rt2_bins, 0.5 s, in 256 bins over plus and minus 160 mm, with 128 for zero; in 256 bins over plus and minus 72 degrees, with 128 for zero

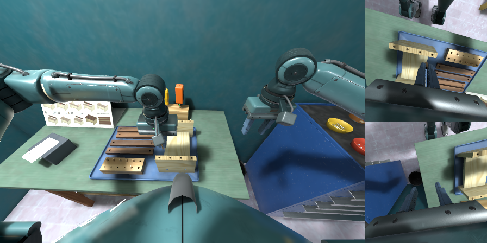R 377 -237 248, 1 0 -100, -1 100 0, 46. L 358 71 201, 0 0 -100, 3 100 0, 6. Base. Head 0 45. Camera 110 0 558, 71 0 -71, 0 -100 0

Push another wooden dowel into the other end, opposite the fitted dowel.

0 128 128 128 128 128 128 149 118 49 115 128 128 128 255 128 128 128 128 128
